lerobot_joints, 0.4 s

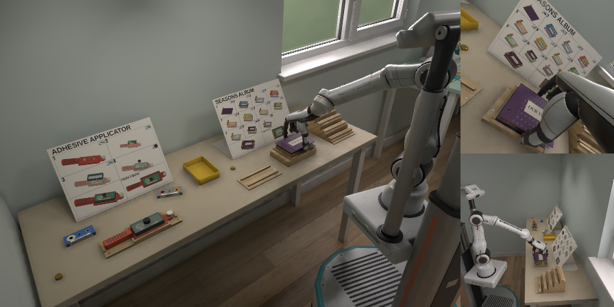R joints -29 -4 128 -32 23 26, 524 236 73, 5 -2 -100, 95 30 4, 75, tips 21 0 177, 22 129 179, 9 64 89, -14 61 80, -31 59 72. Torso joints 378. Base. Camera -716 944 924, 80 -25 -54, -32 -95 -4
{"j1.pos": -28.5, "j2.pos": -4.3, "j3.pos": 127.8, "j4.pos": -31.5, "j5.pos": 22.9, "j6.pos": 26.4, "grip.pos": 55, "thumb_x.pos": 21.3, "thumb_y.pos": 0.2, "thumb_z.pos": 177.2, "index_x.pos": 21.5, "index_y.pos": 128.8, "index_z.pos": 178.7, "middle_x.pos": 9.1, "middle_y.pos": 64.1, "middle_z.pos": 88.9, "ring_x.pos": -14.1, "ring_y.pos": 60.8, "ring_z.pos": 79.5, "little_x.pos": -31.1, "little_y.pos": 59.0, "little_z.pos": 72.3, "t1.pos": 377.8, "forward.pos": 0.0, "left.pos": 0.0, "turn_left.pos": 0.0}

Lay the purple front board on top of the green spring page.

{"j1.pos": -28.1, "j2.pos": -3.9, "j3.pos": 127.8, "j4.pos": -29.9, "j5.pos": 22.5, "j6.pos": 25.1, "grip.pos": 44, "thumb_x.pos": 21.5, "thumb_y.pos": 9.0, "thumb_z.pos": 178.2, "index_x.pos": 21.8, "index_y.pos": 120.4, "index_z.pos": 179.4, "middle_x.pos": 9.2, "middle_y.pos": 64.2, "middle_z.pos": 88.8, "ring_x.pos": -14.6, "ring_y.pos": 60.5, "ring_z.pos": 79.6, "little_x.pos": -30.3, "little_y.pos": 58.5, "little_z.pos": 72.8, "t1.pos": 377.8, "forward.pos": 0.0, "left.pos": -0.1, "turn_left.pos": 0.0}
